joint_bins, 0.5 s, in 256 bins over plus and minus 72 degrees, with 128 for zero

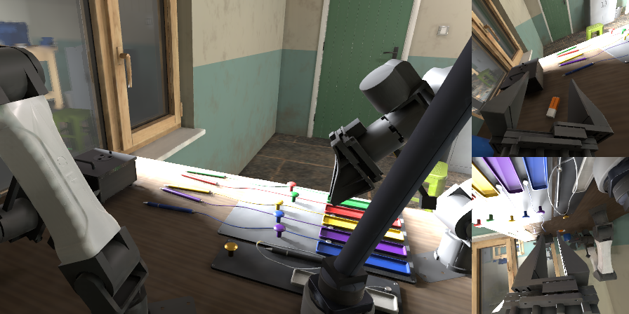R joints 75 -39 138 37 98 10, 137 -68 127, 31 64 -71, -89 46 3, 24. L joints -62 25 128 85 13 0, 290 382 132, 78 -62 -12, -58 -63 -53, 75. Camera -295 248 405, 89 -26 -38, -26 -96 3

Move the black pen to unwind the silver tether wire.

125 121 129 134 124 121 79 128 128 128 128 128 128 255
